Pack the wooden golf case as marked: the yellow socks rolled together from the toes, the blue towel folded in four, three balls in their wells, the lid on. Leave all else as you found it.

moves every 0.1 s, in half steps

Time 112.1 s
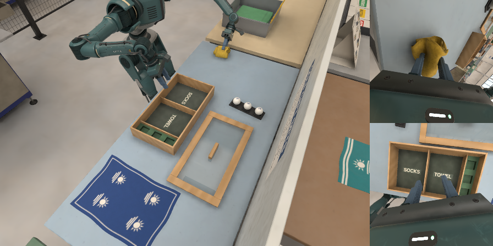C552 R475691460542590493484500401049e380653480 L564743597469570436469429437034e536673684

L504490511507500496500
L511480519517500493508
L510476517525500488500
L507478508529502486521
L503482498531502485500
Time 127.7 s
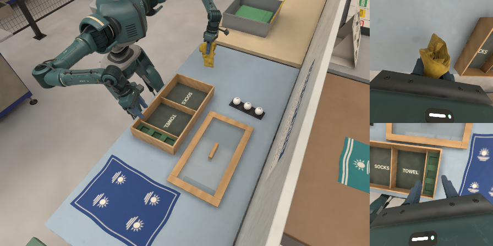C552 R451691414542590493484500401049e356654435 L534718556492598484453482414029e517652636

B500490500
B500490500
B501491500
B501492500
B500493500
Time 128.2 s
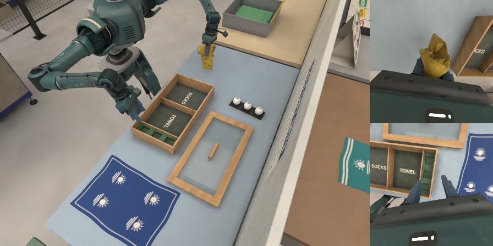C552 R449691410542590493484500401049e354654430 L532718552492598484453482414029e514652632

B500494500
B500495500
B500496500
hold
hold
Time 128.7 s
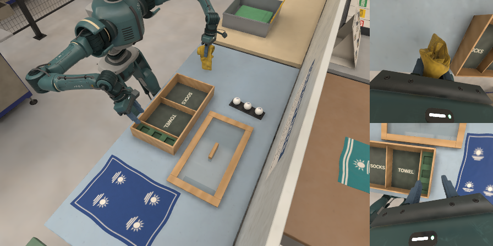C552 R448691408542590493484500401049e353654428 L531718550492598484453482414029e513652629

B500499500
B500497500
B500495500
B500494500
B501493500
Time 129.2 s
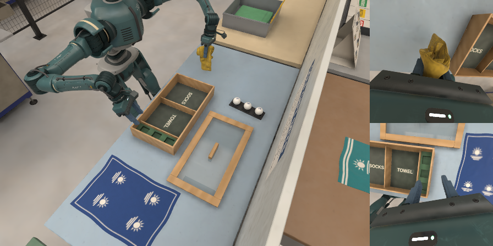C552 R447691406542590493484500401049e352654426 L530718548492598484453482414029e512652628

B501493500
B500492499
B500490499
B500490500
B500490501
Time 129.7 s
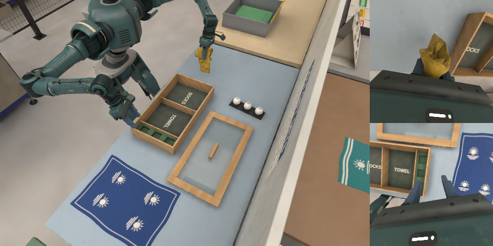C552 R445691402542590493484500401049e350654422 L528718543492598484453482414029e510652624

B500490500
B501490500
B501490500
B500491500
B500492500
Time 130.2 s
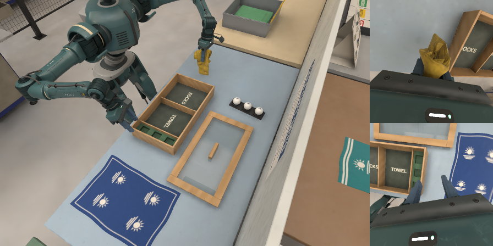C552 R442691397542590493484500401049e347654417 L526718539492598484453482414029e508652619

B500493500
B500494500
B500496500
B500497500
hold
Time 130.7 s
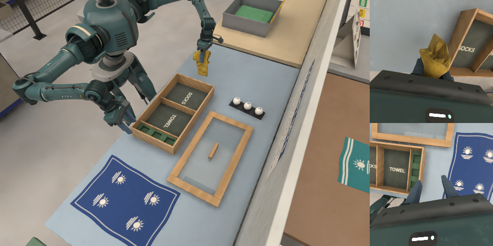C552 R441691395542590493484500401049e346654415 L524718537492598484453482414029e506652616

hold
B500499500
B500497500
B501495500
B501493500
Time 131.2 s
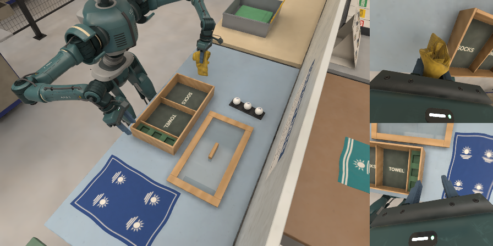C552 R441691393542590493484500401049e346654414 L524718535492598484453482414029e506652615

B500492500
B500492500
B500491500
B500490500
B500490500
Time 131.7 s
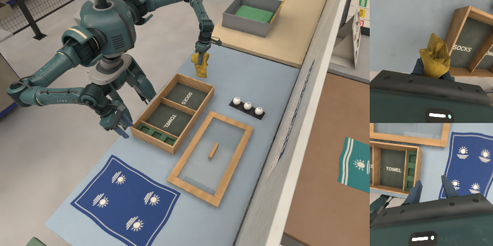C552 R438691389542590493484500401049e343654410 L521718531492598484453482414029e504652611

B501490499
B501490499
B500490500
B500491501
B500492500
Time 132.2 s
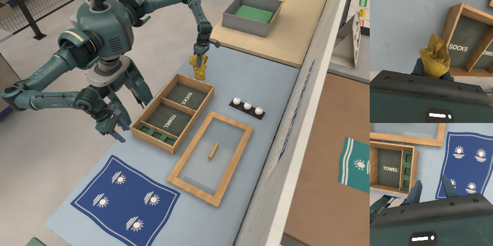C552 R436691384542590493484500401049e341654405 L519718526492598484453482414029e501652606

B500493500
B500493500
B500495500
B500496500
hold
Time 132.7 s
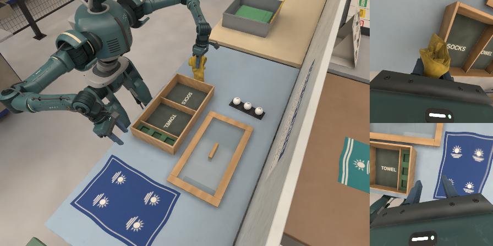C552 R434691382542590493484500401049e339654402 L518718524492598484453482414029e500652603

hold
B500499500
B500497500
B501496500
B501495500
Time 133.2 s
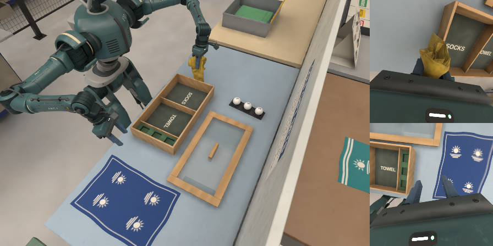C552 R434691381542590493484500401049e339654401 L517718522492598484453482414029e499652602

B500493500
B500492500
B500491500
B500491500
B500490500
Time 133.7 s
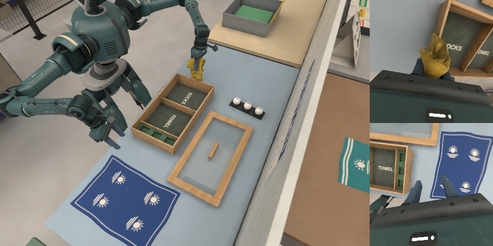C552 R432691377542590493484500401049e337654397 L515718518492598484453482414029e497652599

B501490499
B501490499
B500490500
B500490501
B500491500
